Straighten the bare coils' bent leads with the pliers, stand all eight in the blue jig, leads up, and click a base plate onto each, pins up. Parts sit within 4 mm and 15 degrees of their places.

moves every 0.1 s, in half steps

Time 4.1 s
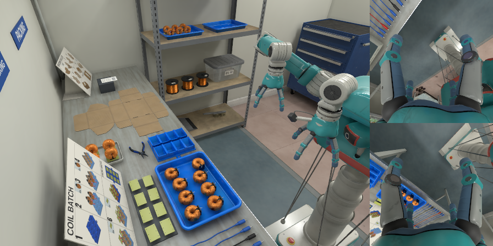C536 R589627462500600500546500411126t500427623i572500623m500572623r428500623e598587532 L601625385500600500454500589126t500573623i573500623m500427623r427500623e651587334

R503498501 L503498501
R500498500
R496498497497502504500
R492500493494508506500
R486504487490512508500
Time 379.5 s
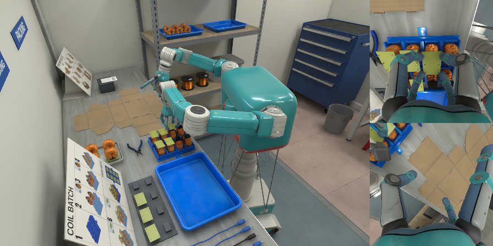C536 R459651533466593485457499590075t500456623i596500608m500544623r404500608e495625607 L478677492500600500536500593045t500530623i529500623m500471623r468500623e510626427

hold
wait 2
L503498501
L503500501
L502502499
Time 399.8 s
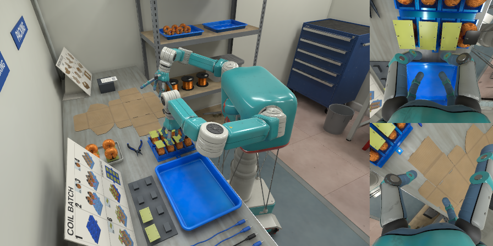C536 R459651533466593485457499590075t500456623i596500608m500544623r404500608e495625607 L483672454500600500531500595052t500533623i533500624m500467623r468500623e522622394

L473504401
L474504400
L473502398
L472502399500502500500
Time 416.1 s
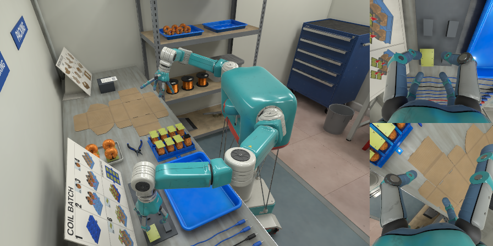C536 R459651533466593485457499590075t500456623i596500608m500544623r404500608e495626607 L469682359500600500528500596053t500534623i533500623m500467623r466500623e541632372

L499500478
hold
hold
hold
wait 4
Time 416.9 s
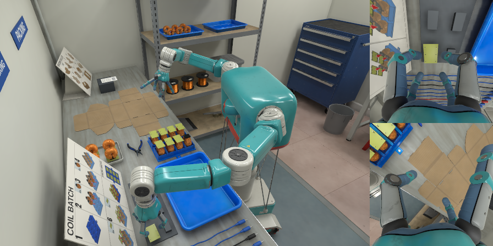C536 R459651533466593485457499590075t500456623i596500608m500544623r404500608e495626607 L469683356500600500528500596053t500534623i533500623m500467623r466500623e540632373

L499516498t500503500i503500500m500497500r497500500
L498536496
L498548496i503500500m500497500
L501544497
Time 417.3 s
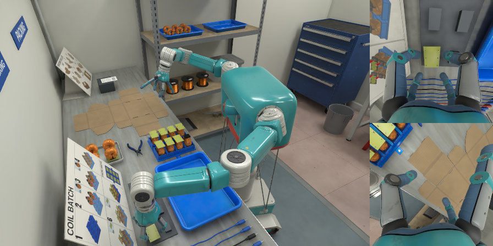C536 R459651533466593485457499590075t500456623i596500608m500544623r404500608e495626607 L468689356500600500528500596058t500536623i536500623m500464623r464500623e539635373

L502532499
L503520501
L501508502
hold
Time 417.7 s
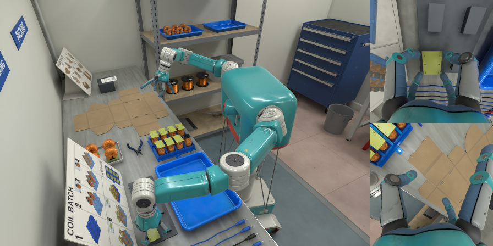C536 R459651533466593485457499590075t500456623i596500608m500544623r404500608e495626607 L468695356500600500528500596059t500537623i536500623m500464623r464500623e539638373

L502498499
hold
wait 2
L503496501
L504496500
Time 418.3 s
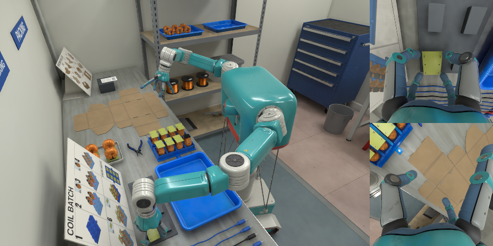C536 R459651533466593485457499590075t500456623i596500608m500544623r404500608e495626607 L468695356500600500528500596059t500537623i536500623m500464623r464500623e539638373

L504496500
hold
hold
Lt500492500i492500500m500505500r508500500
Lt500490500i490500500r510500500
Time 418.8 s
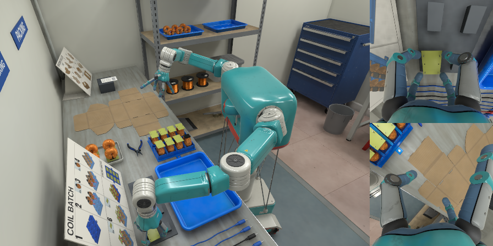C536 R459651533466593485457499590075t500456623i596500608m500544623r404500608e495626607 L469695355500600500528500596054t500533623i533500623m500465623r467500623e539638373

Lt500495500i495500500m500505500r505500500
Lt500496500i495500500m500505500r505500500
Lt500501500m500505500
Lt500499500i498500500m500502500r501500500
Lt500495499i493500498m500507498r507500498
Lt500491497i488500496m500512496r512500496
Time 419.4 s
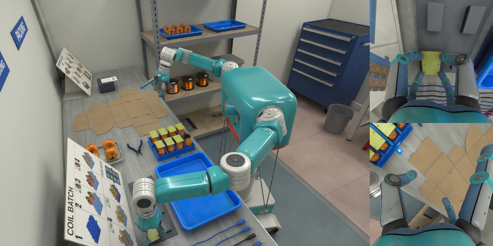C536 R459651533466593485457499590075t500456623i596500608m500544623r404500608e495626607 L469695355500600500528500596047t500529623i531500624m500468624r470500624e539638373

Lt500491497i486500495m500514495r514500495
Lt500491497
hold
hold
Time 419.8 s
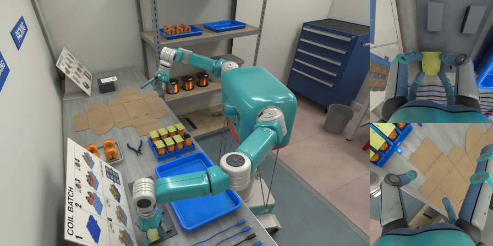C536 R459651533466593485457499590075t500456623i596500608m500544623r404500608e495626607 L469695355500600500528500596047t500529623i530500623m500469623r471500623e539638373

L501482502
L501466502
L502448499
L502436504
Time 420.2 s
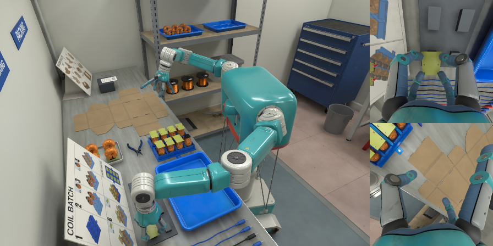C536 R459651533466593485457499590075t500456623i596500608m500544623r404500608e495626607 L469687356500600500528500596047t500529623i530500623m500469623r471500623e539635373

L509430525500502500500
L517430552
L526446577500502500500
L531466593e532472483
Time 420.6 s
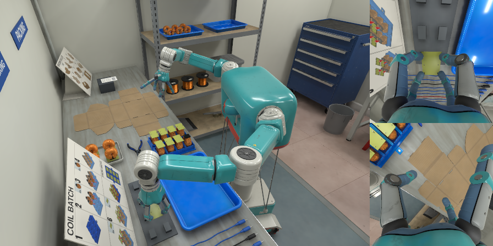C536 R459651533466593485457499590075t500456623i596500608m500544623r404500608e495626607 L472675368500600500530500595047t500529623i530500623m500469623r471500623e544628370

L532480599502502499500
L531480602502502499500
L534482602499504498500
L531480602
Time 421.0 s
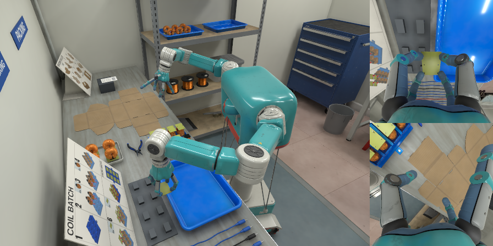C536 R459651533466593485457499590075t500456623i596500608m500544623r404500608e495625607 L479672390501600499532501595047t500529623i530500623m500469623r471500623e548624369

L531480602502502499500
L533482601503502501500
L533486601
L532488603500502500500
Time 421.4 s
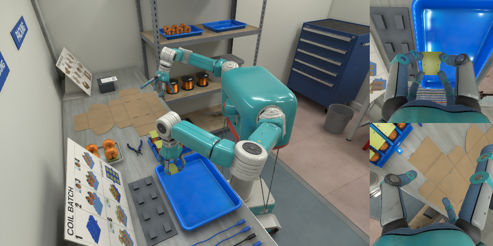C536 R459651533466593485457499590075t500456623i596500608m500544623r404500608e495625607 L486669411500600500533500594047t500529623i530500623m500469623r471500623e546623370

L531492602e468488525
L533496601
L533500601
L533500601
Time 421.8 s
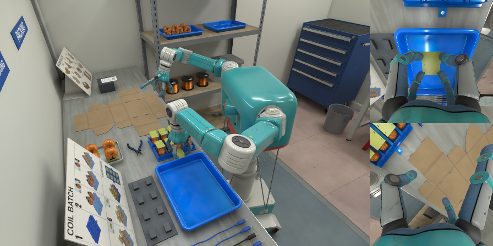C536 R459651533466593485457499590075t500456623i596500608m500544623r404500608e495625607 L492669433500600499533501594047t500529623i530500623m500469623r471500623e539621376

L533500601
L533500601
L532500599
L530500595e453490560
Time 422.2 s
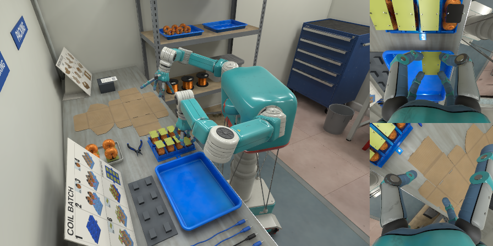C536 R459651533466593485457499590075t500456623i596500608m500544623r404500608e495625607 L499669454500600499533501594046t500529623i530500623m500469623r471500623e528621386

L528500583
L523500567
L515500544
L509498529
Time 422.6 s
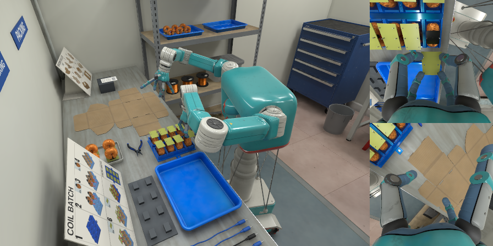C536 R459651533466593485457499590075t500456623i596500608m500544623r404500608e495625607 L503670467501600499533501594046t500529623i530500623m500469623r471500623e521619397

L505496513
L503498505
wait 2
L502496499
hold
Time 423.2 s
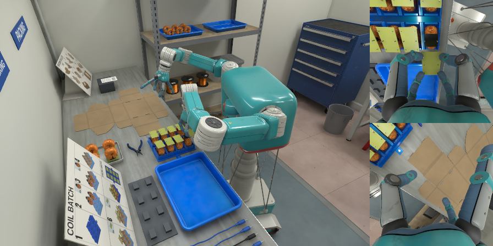C536 R459651533466593485457499590075t500456623i596500608m500544623r404500608e495626607 L503670468501600499533500594046t500529623i530500623m500469623r471500623e520619398

hold
hold
L494508517
L485518531
L484524536500498500500
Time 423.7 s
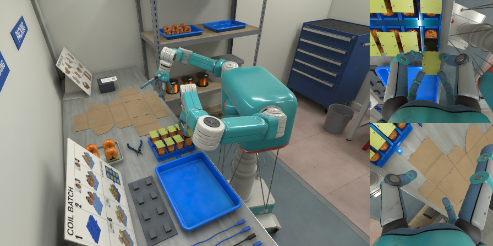C536 R459651533466593485457499590075t500456623i596500608m500544623r404500608e495626607 L502672471501600499533500594046t500529623i530500623m500469623r471500623e518620401

L486526533
L492522523
L496516514
L498508505
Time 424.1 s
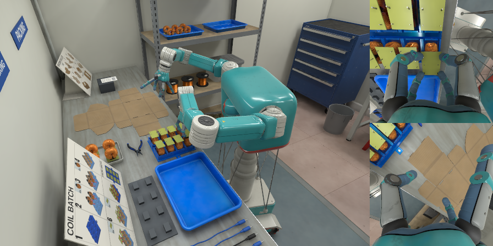C536 R459651533466593485457499590075t500456623i596500608m500544623r404500608e495625607 L499677477501600499532500595046t500529623i530500623m500469623r471500623e516623406

hold
hold
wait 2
L503498501
L503500501
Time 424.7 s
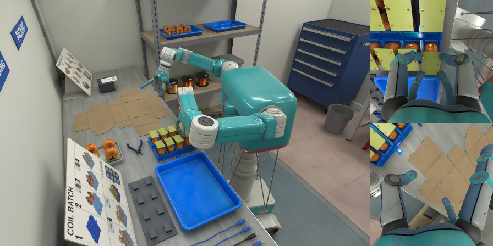C536 R459651533466593485457499590075t500456623i596500608m500544623r404500608e495626607 L499678477501600500532500595046t500529623i530500623m500469623r471500623e515624406

L503502501
L502504499
L502506499
L503506501
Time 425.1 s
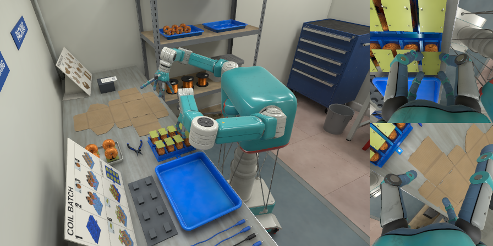C536 R459651533466593485457499590075t500456623i596500608m500544623r404500608e495626607 L499679477501600500532500595046t500529623i530500623m500469623r471500623e515624406

L503504501
L503504501
L502506499
L502506499
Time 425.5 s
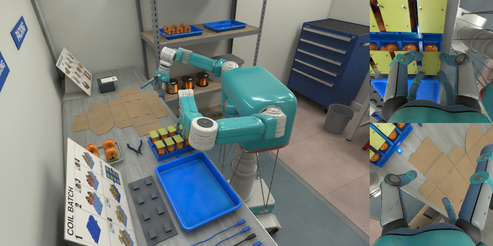C536 R459651533466593485457499590075t500456623i596500608m500544623r404500608e495626607 L499681477501600500532500595046t500529623i530500623m500469623r471500623e515625406

L500506500
L501506502
L503496501
hold
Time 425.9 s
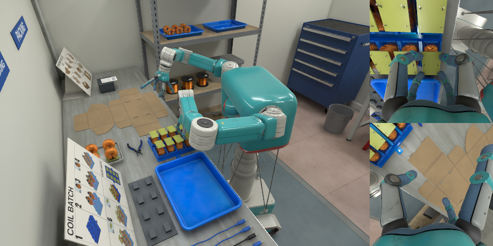C536 R459651533466593485457499590075t500456623i596500608m500544623r404500608e495626607 L499681477501600499532500595047t500529623i530500623m500469623r471500623e515626406

L500498500
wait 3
L501502502
L500506500
L500510500
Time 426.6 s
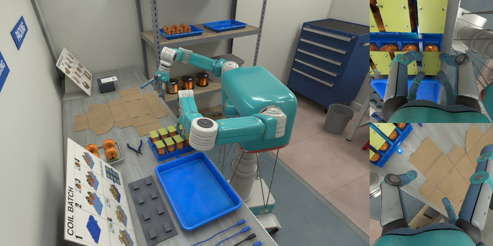C536 R459651533466593485457499590075t500456623i596500608m500544623r404500608e495625607 L499681477500600500532500595047t500529623i530500623m500469623r470500623e515626406

L500516500
L500520500
L500524500
L502528499
L500530500
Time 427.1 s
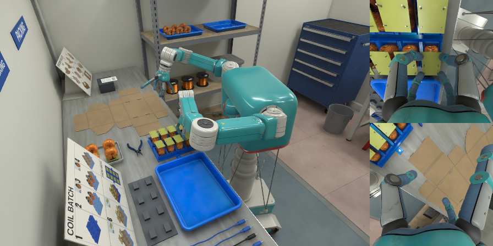C536 R459651533466593485457499590075t500456623i596500608m500544623r404500608e495625607 L499682477500600500532501595046t500529623i530500623m500469622r470500622e515626406

hold
hold
L501522502
L501516502
L501508502
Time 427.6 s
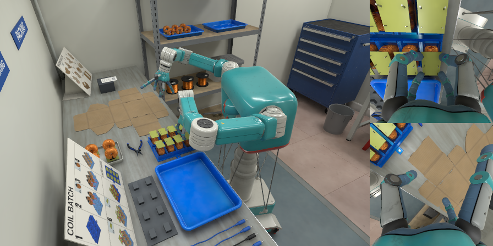C536 R459651533466593485457499590075t500456623i596500608m500544623r404500608e495626607 L499682477500600499532501595046t500529623i530500623m500469622r470500622e515626406

L501500502
hold
hold
L503500501
hold
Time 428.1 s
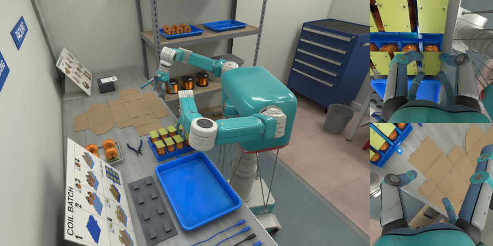C536 R459651533466593485457499590075t500456623i596500608m500544623r404500608e495625607 L499682477500600499532501595046t500529623i530500623m500469622r470500623e515626406

hold
Lt500494498i490500498m500510498r510500498
Lt500500499i497500500m500503500r502500500
Lt500504500i502500500m500499500r497500500
Lt500504500i503500500m500498500r496500500
Lt500504500
Li503500500m500498501r497500501
Lt500501500i503500500
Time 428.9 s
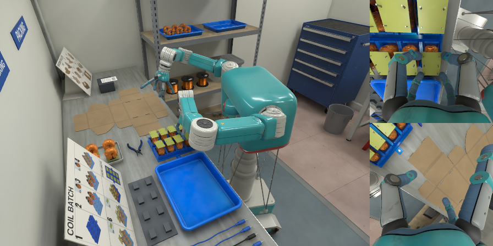C536 R459651533466593485457499590075t500456623i596500608m500544623r404500608e495625607 L499682477500600499532500595052t500533623i533500623m500468622r467500623e515626406

L502498499i501500500r500500501
L500486500r501500500
L502468499i499500500m500499501
L500448491
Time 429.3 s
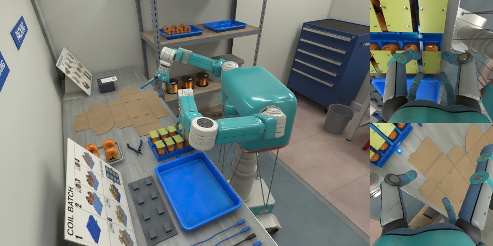C536 R459651533466593485457499590075t500456623i596500608m500544623r404500608e495626607 L499680477501600500532500595054t500534623i534500623m500466623r467500623e515625406

L498436476m500501500
L494442444
L492456415
L492466399
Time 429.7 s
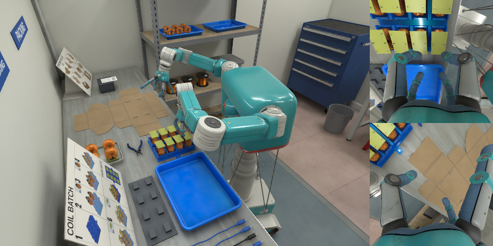C536 R459651533466593485457499590075t500456623i596500608m500544623r404500608e495625607 L498668465500600500532500595053t500534623i533500623m500467623r467500623e521619397

L492468399
L491468400
L490468398
L491470400e557492446
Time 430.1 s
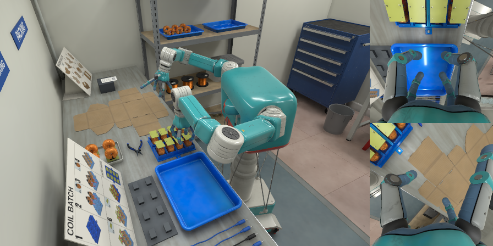C536 R459651533466593485457499590075t500456623i596500608m500544623r404500608e495626607 L495661444500600500532500595053t500534623i533500623m500467623r467500623e533618382

L490470407e554486457
L492472420e543492467
L494478435e534498474
L494484453
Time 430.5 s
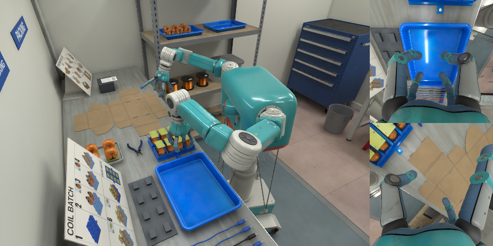C536 R459651533466593485457499590075t500456623i596500608m500544623r404500608e495626607 L493656426500600500533500595053t500534623i533500623m500467623r467500623e542617374

L498490471
L501494486
hold
hold
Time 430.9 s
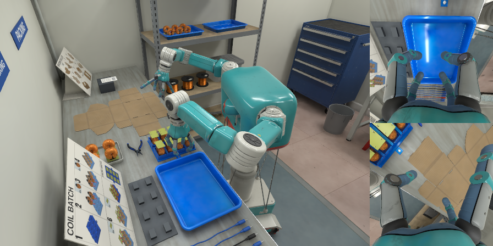C536 R459651533466593485457499590075t500456623i596500608m500544623r404500608e495626607 L493655422500600500533500595053t500534623i533500623m500467623r467500623e544617373

hold
hold
hold
hold
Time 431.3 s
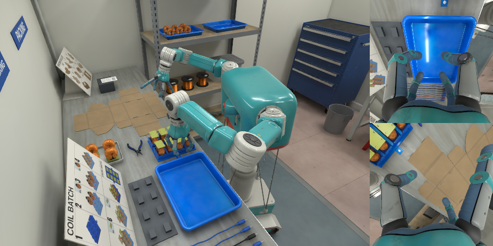C536 R459651533466593485457499590075t500456623i596500608m500544623r404500608e495626607 L493655422500600500532500595053t500534623i533500623m500467623r467500623e544617373

hold
hold
hold
